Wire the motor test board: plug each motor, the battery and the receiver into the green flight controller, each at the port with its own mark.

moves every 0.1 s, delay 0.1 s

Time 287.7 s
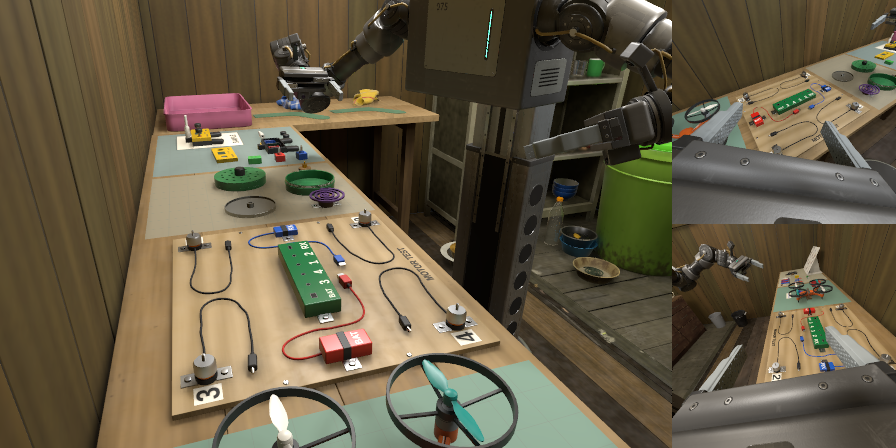C525 R488545524535525410408493462110e479560637 L566545408408534517528528592110e680540429

hold
R500498500 L500498500
R500494500e500494500 L500494500e500494500
R500487500e500487500 L500487500e500487500
R500480500e500480500 L500480500e500480500
R500475501e499476500 L500474501e500476499
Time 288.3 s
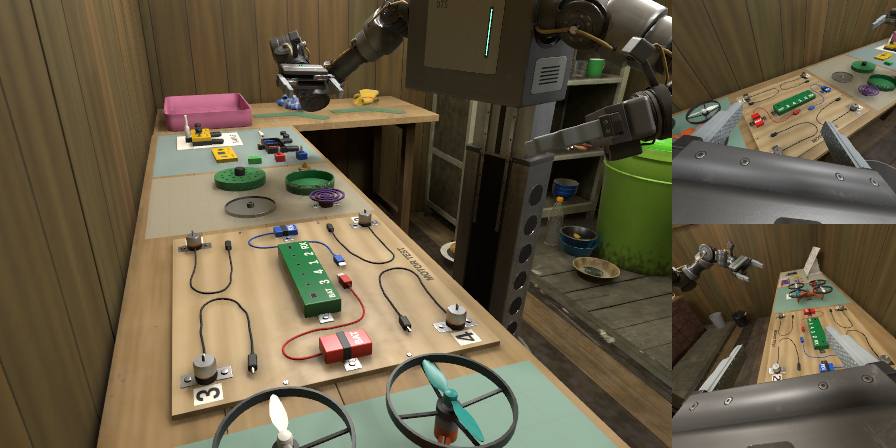C525 R488543524535525410408493462110e479558637 L566543408408534517528528592110e680538429

R500471501e497474499 L500471501e500474499
R500473500e498475500 L500473500e500475499
R500475500e499476500 L500476500e500477500
R500478500e500478500 L500478500e500478500
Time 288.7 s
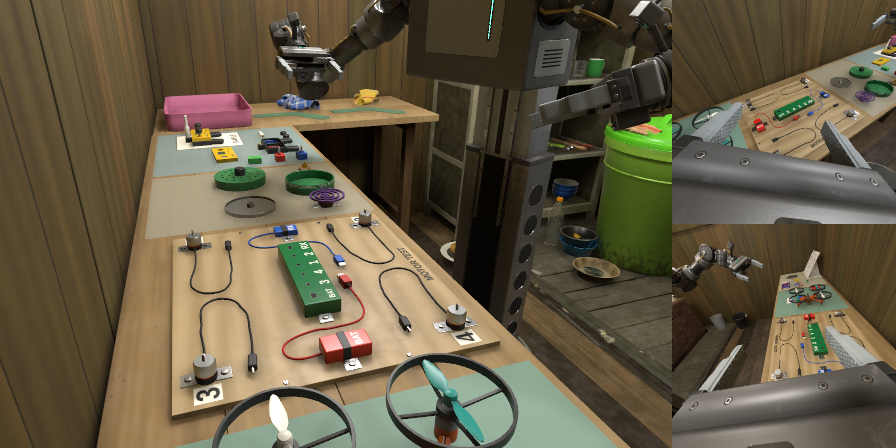C525 R487532524535525410408493462110e478549636 L566532408408534517528528592110e680528429

R500478500e501478500 L500478500e500478500
R500478500e501477500 L500477500e500477500
R500478500e501477500 L500477500e500477500
R500477500e500477500 L500477500e500477500
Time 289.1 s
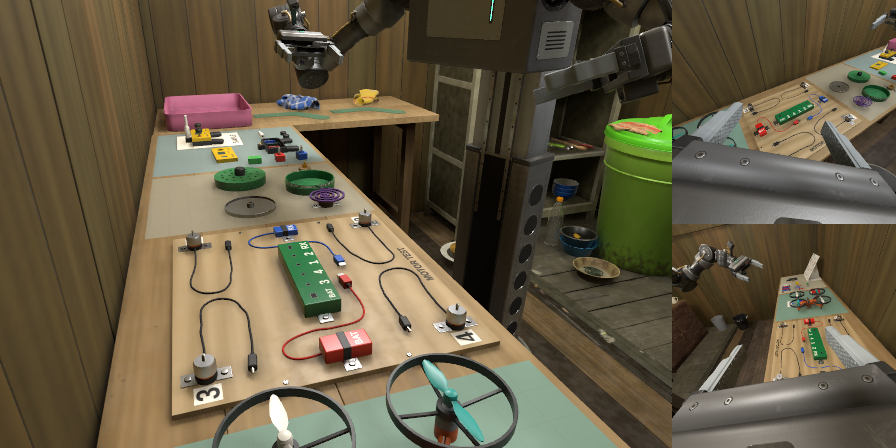C525 R488524524535525410408493462110e478540636 L566523408408534517528528592110e680520429

R500477500e500477500 L500477500e500477500
R500477500e500477500 L500477500e500477500
R500476500e500477500 L500476500e500477500
R500478500e501478500 L500478500e500478500
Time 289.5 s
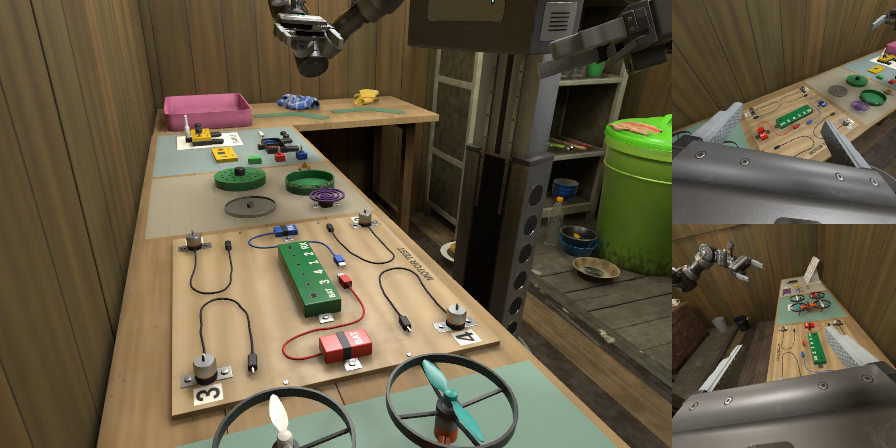C525 R487515524535525410408493462110e478531636 L566514408408534517528528592110e680511429

R501478500e501478500 L500478500e500478500
R500480500e502478501 L500479500e500478501
R500483500e504480502 L500483500e501479502
R500490501e503487501 L500491500
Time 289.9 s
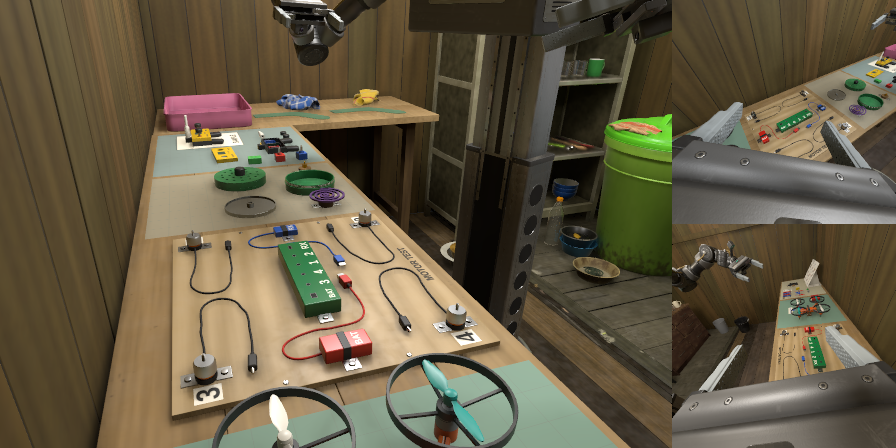C525 R488506524535525410408493462110e478522636 L566506408408534517528528592110e680502429

hold
hold
L500499500
hold
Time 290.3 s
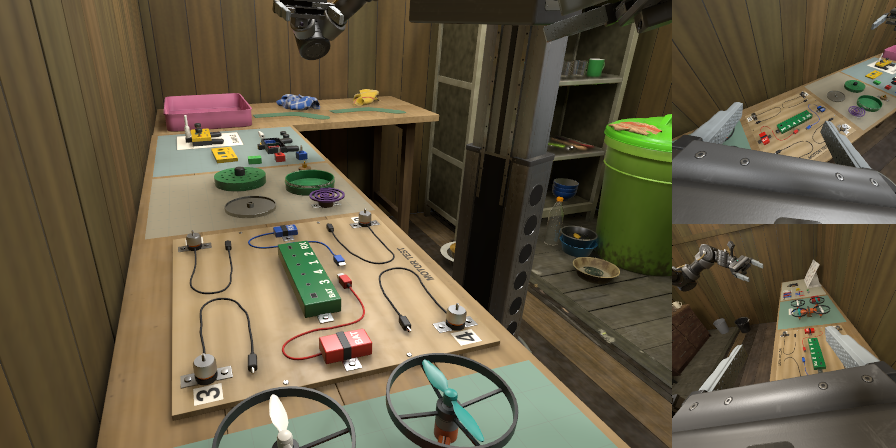C525 R488504524535525410408493462110e479519637 L566504408408534517528528592110e680499429

hold
hold
B501500494
B503500482
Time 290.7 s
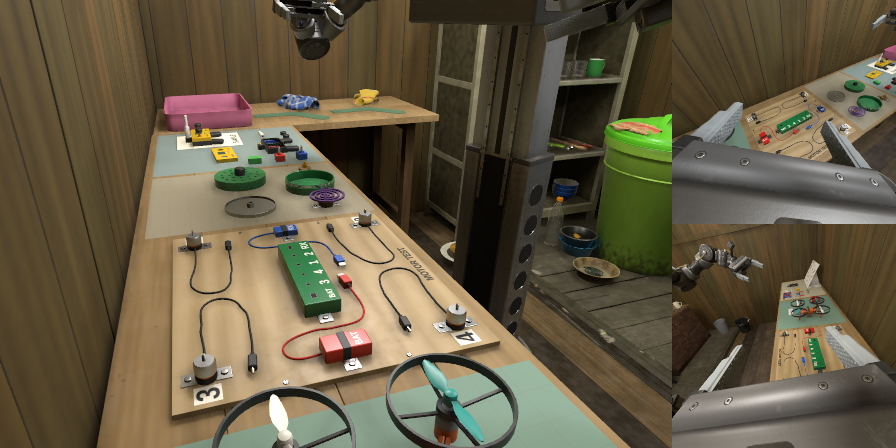C525 R488504524535525410408493462110e479519637 L566503408408534517528528592110e680499429

B505500468
L497500500 B506500456
B508500446
R499500502 L498499501 B509499436
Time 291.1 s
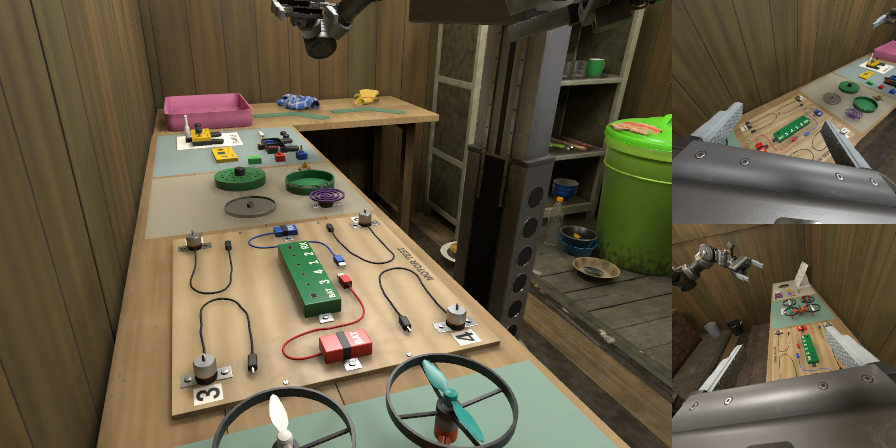C525 R483503534526525407404493471110e484519645 L550504410410534526537528589110e668499422

B511499428
L499499501 B511499424
B512499421
R499500501 B512499419
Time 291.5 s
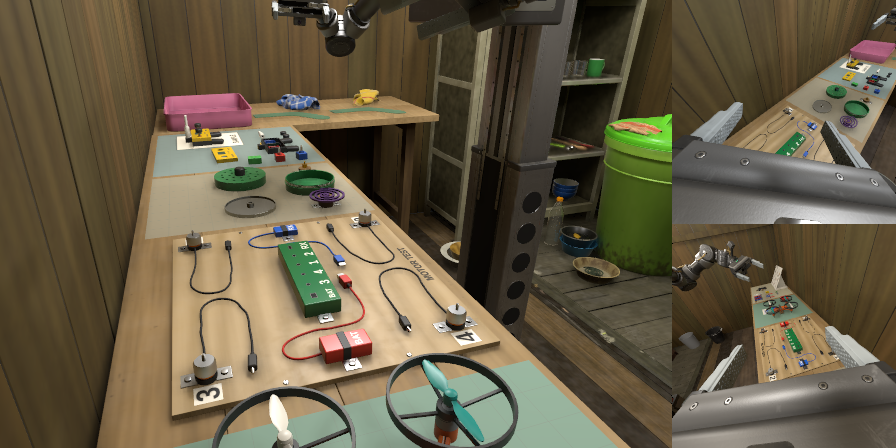C525 R477503556506525403401493492110e500519663 L517503421417534545554528579110e637498408

B512499421
R500500501 B511499425
B510499430
B509499438
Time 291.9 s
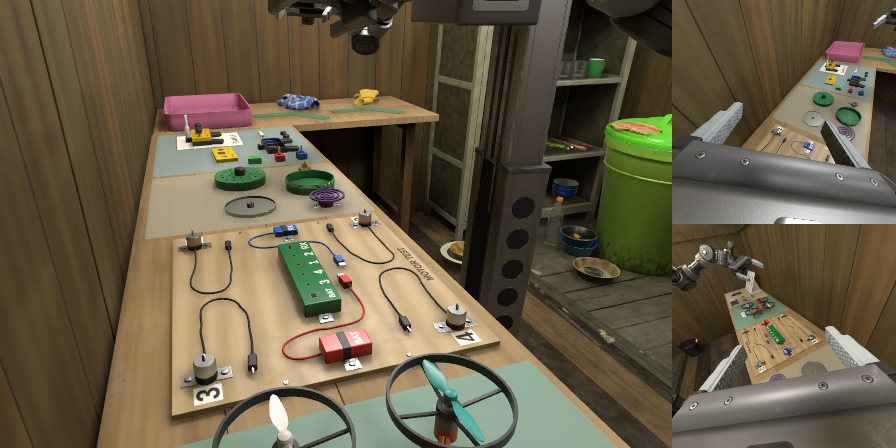C525 R476504580485525404401493514110e523519680 L484503440429534562571528565110e598498401

B508499447
B506500459
R500500499 L501500499 B504500472
B502500485
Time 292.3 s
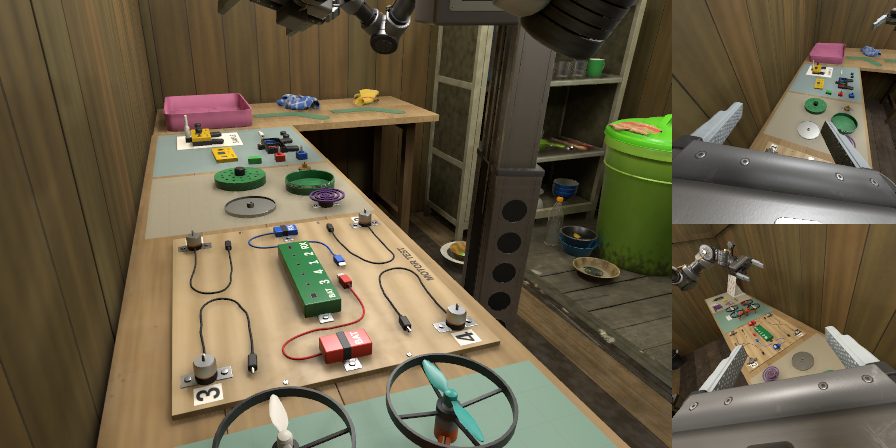C525 R478504596471525407404493528110e541519688 L466503456439534571579528554110e570498401

R501499497 L503500498
hold
hold
hold
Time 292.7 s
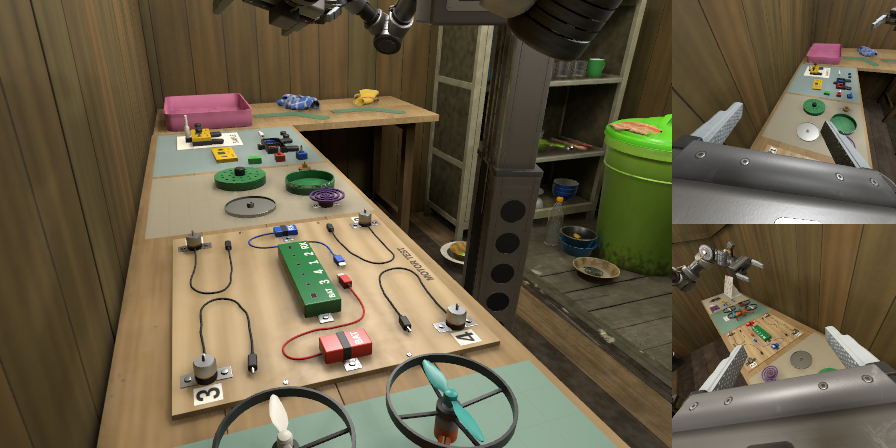C525 R479503597470525408405493530110e543519689 L465503457440534572580528553110e566499401

hold
hold
L500501500501500499500
L499504499502499496500
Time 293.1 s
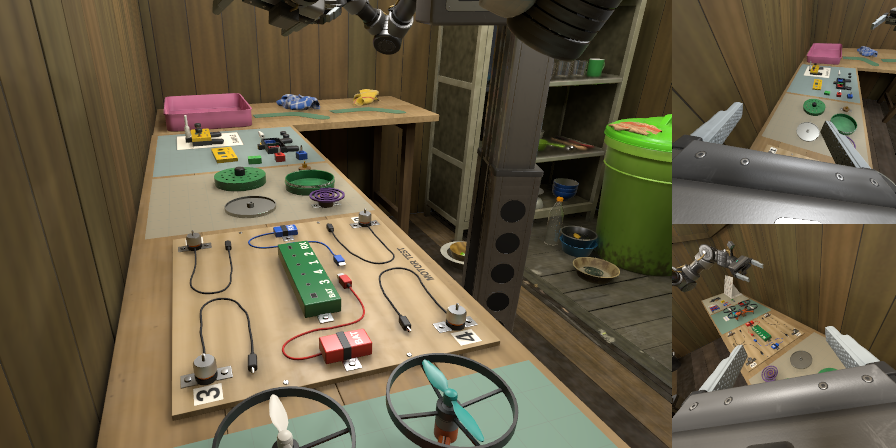C525 R478504597470525408405493530110e543519689 L465504457440534572580528553110e566499401

L497508499504497492500
L494512499507495488500
L492517500510493483500e492504501
L491521500512491479500e489505502
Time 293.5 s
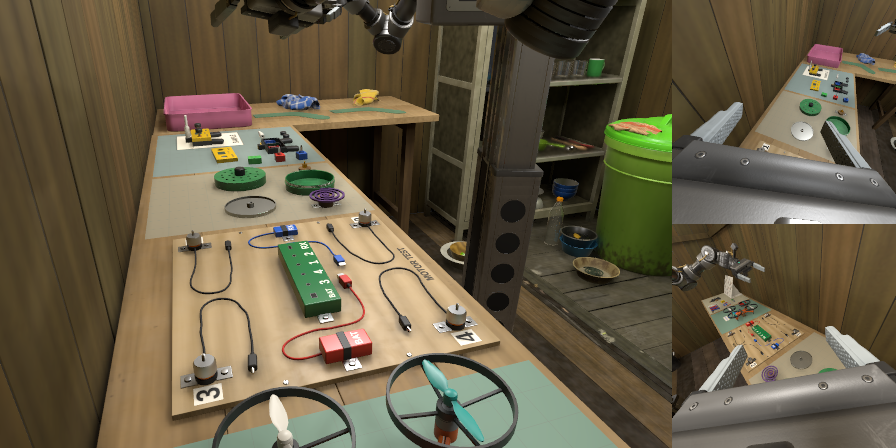C525 R478503597470525408405493530110e543519689 L463507457441536572580515558110e565498401

L491526499513489474500e487504502
L490531498514486471500
L491536498515484468500
L491540498516482464500
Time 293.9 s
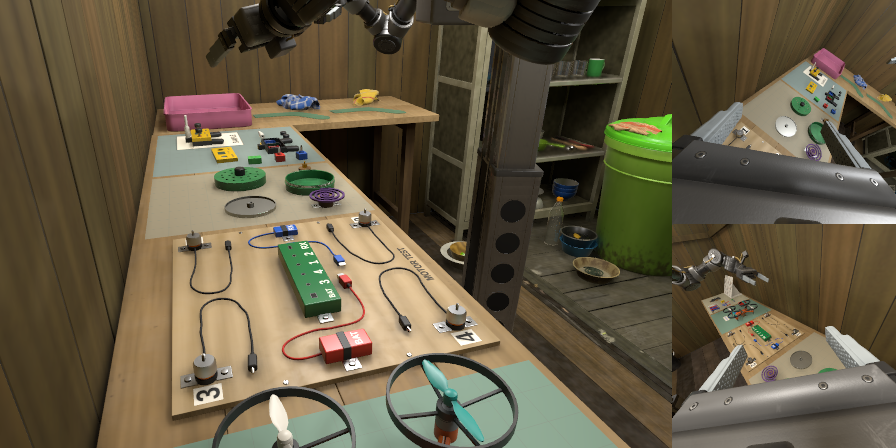C525 R478503597470525408405493530110e543519689 L460518457444543570568477569110e560500401

L492542496516480462500
L494545495515478460500
L497547494514476459500e482501502
L499548492513473459500e482498501
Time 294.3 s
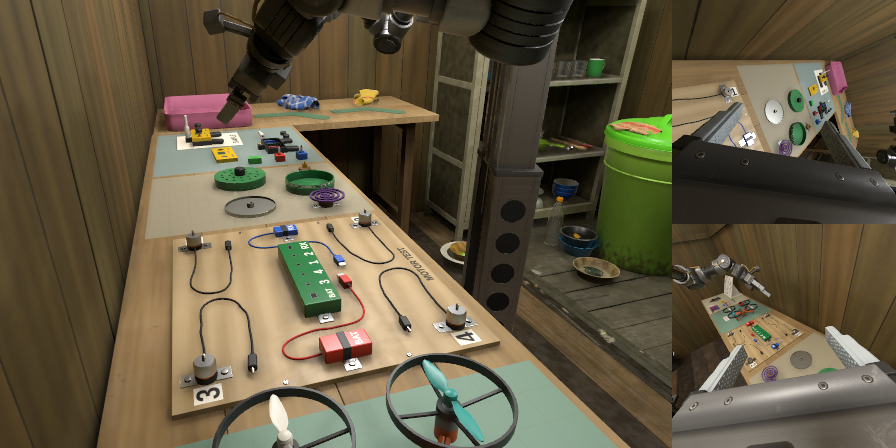C525 R478504597470525408405493530110e544519689 L457534455450555567525436572110e554500402

L502548489511471459500e483495500
L505548486509469459500e483496501
L508547483507468460500e483495501
L510545480505467462500e484494501
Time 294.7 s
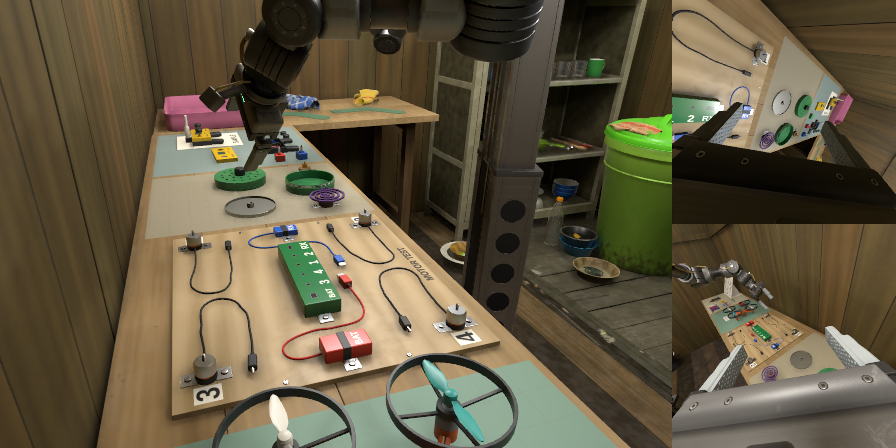C525 R478504597470525408405493530110e543519689 L458553451461570559461429558110e547499402

L512542477503466464500e485493500
L514539475501466467500e486493500
L515535474499467470500e487493500
L515530474497469473500e489494501
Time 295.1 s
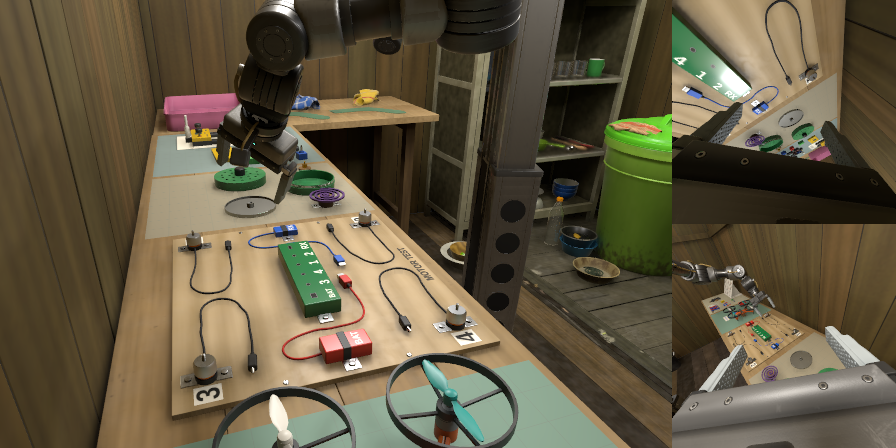C525 R478504597470525408405493530110e543519689 L463569442473584548413457526110e541497403

L515526474496470477500e490493500
L515522475496473480500e492494500
L514518476496476483500e493495500
L513514479496480486500e494498501
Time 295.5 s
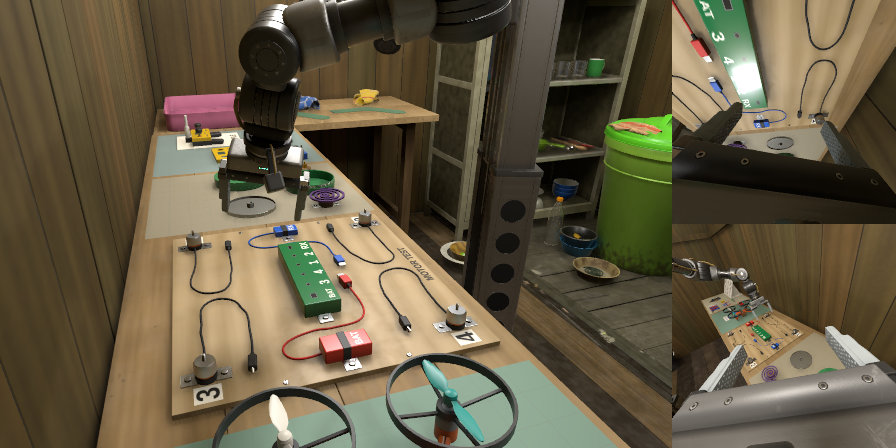C525 R478504597470525408405493530110e543519689 L469579432484592536401486491110e537495403

L510510483496483489500e496496500
L508507487496487492500e497497500
L505504492497492495500e498498500
L503502496e499499500
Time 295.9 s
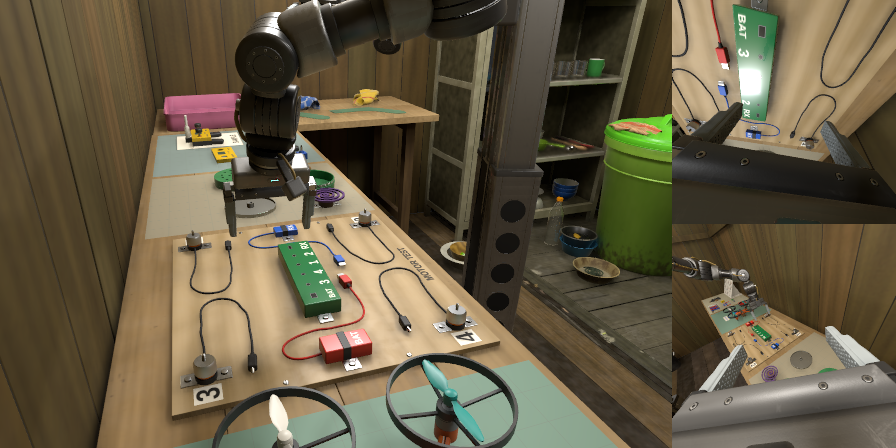C525 R478504597470525408405493530110e543519689 L472583426490595528405499470110e535493403

hold
L500500499500500500500
hold
L500500500
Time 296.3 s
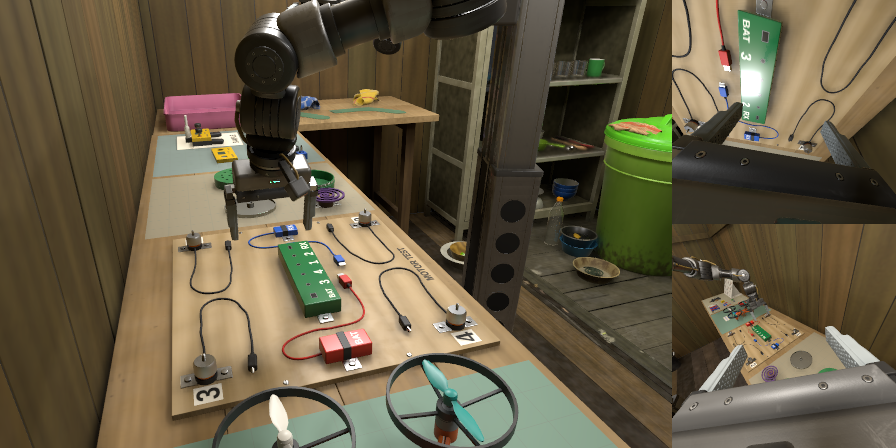C525 R478504597470525408405493530110e543519689 L473583425491596528405500468110e535493403

L499500502500500500460
L494503508501500500460
L488507517502500501460
L478514529505500502460
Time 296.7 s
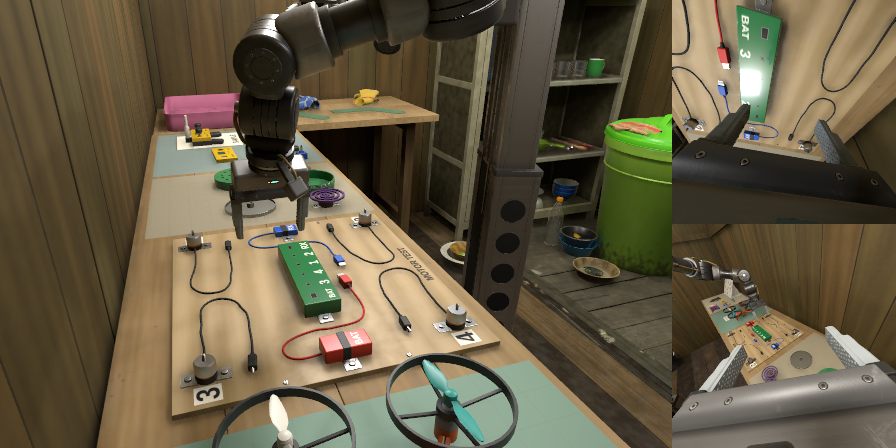C525 R479503597470525408405493530110e543519689 L471584427491595528405500468083e534494403

L471519540508500503460
L466523546510500503465
L465524548511500504500
L464525548511499504500
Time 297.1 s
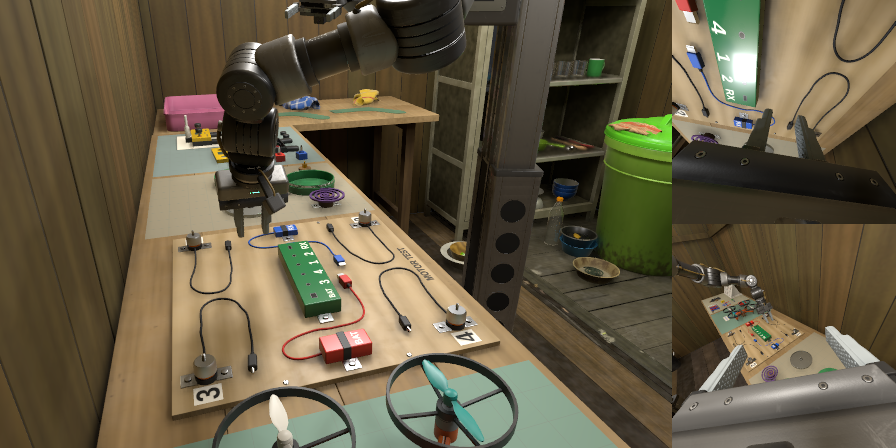C525 R478504597470525408405493530110e543519689 L460592442487592538405500468027e527503410

L466525547511499504500
L470523541509500503500
L475520534507500503500
L482515524504500502500
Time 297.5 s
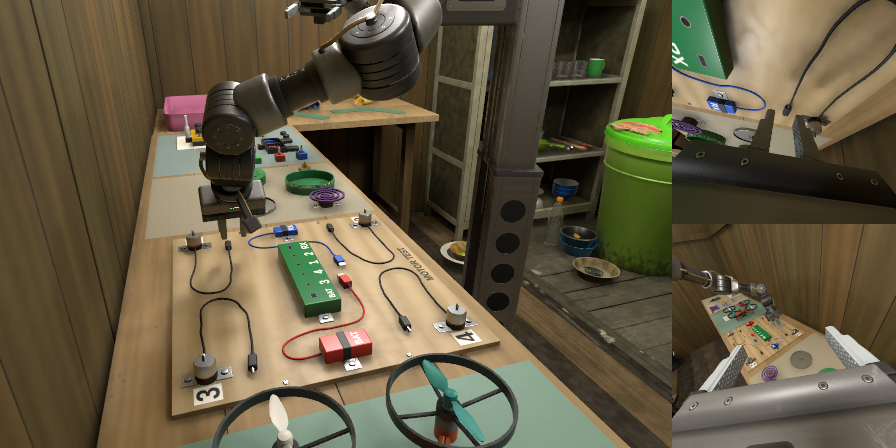C525 R478504597470525408405493530110e543519689 L447601459483585551405500468027e515514424

L489510515
L494504506
L499502502
hold
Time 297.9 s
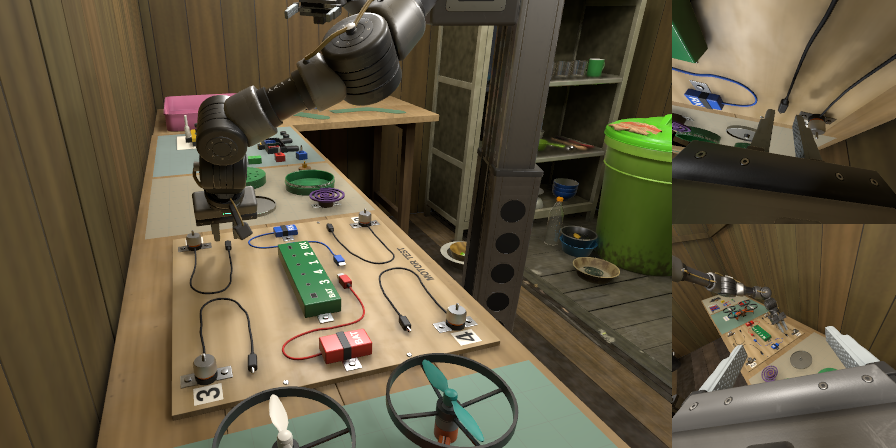C525 R478504597470525408405493530110e543519689 L443604464482583553405500468027e509517431

hold
L500500500501500500500
L500504503501501500500
L499508505500503500500
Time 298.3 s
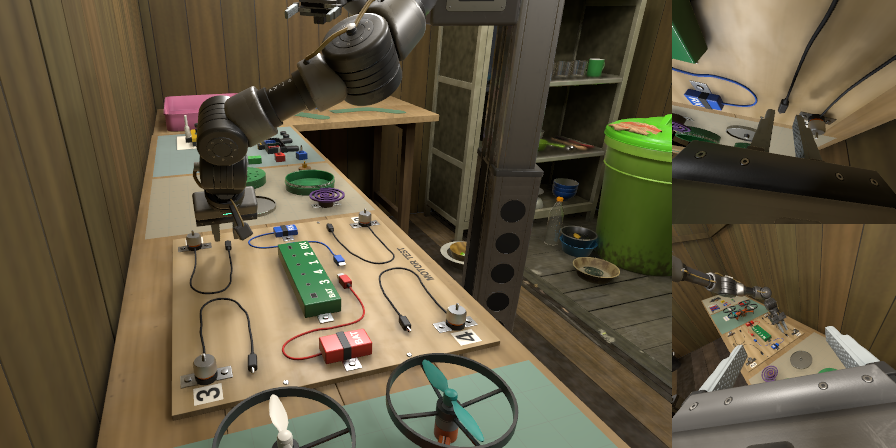C525 R478504597470525408405493530110e543519689 L443605464482583553405500468027e509517431

L498512507500504500500
L498512507500504500500
L499513506500503500500
L499511505
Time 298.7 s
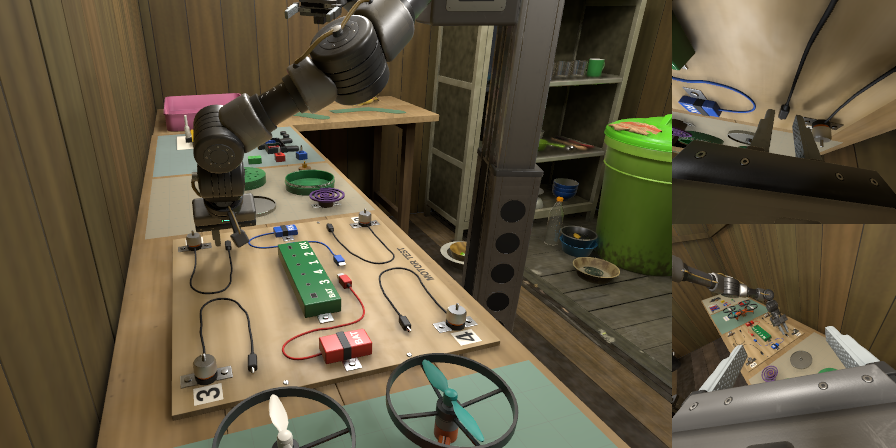C525 R478504597470525408405493530110e543519689 L443609467485583554404500473027e505517436

L499510503
L499506502
hold
hold
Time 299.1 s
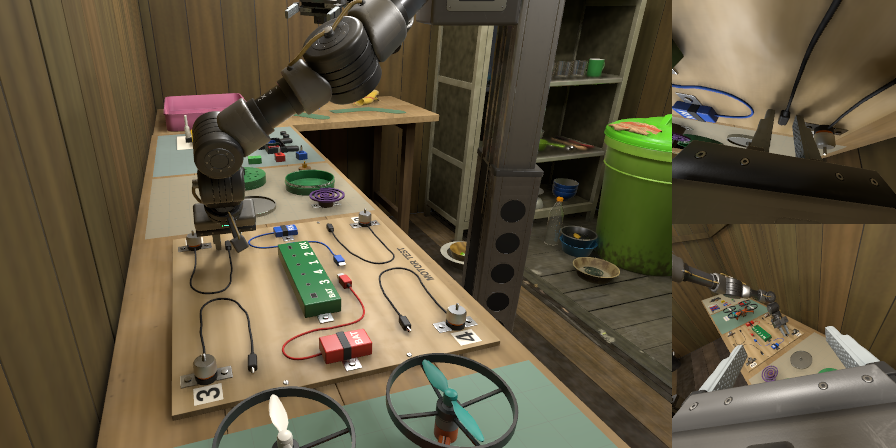C525 R479503597470525408405493530110e543519689 L442612468485583554404500473027e502518440

L500504500
hold
hold
L500504500499500500473
hold
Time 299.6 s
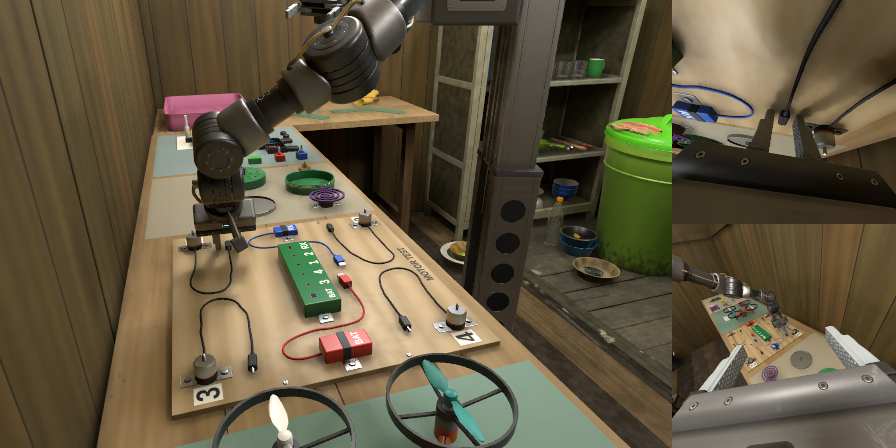C525 R479503597470525408405493530110e543519689 L442612468485583554404500474027e501518441

hold
L499504500500500500500
hold
hold
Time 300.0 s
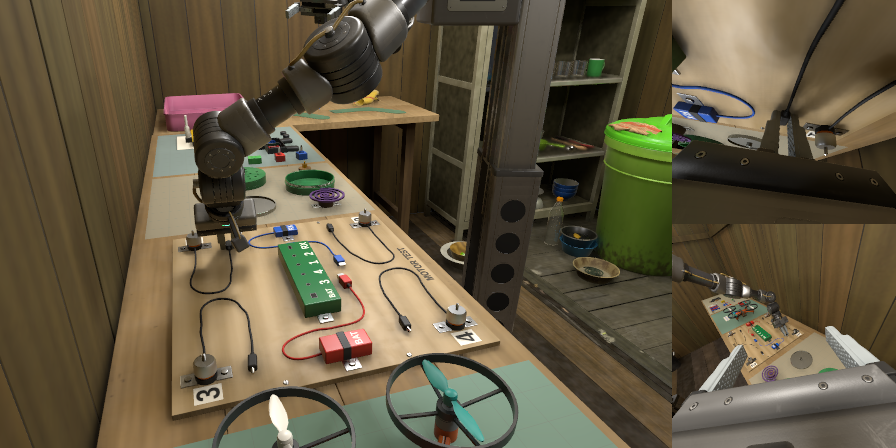C525 R479503597470525408405493530110e543519689 L443612468485583554404500474012e502518440

L498500500
L499494499
L501486497498504501500
L504479494494510503500
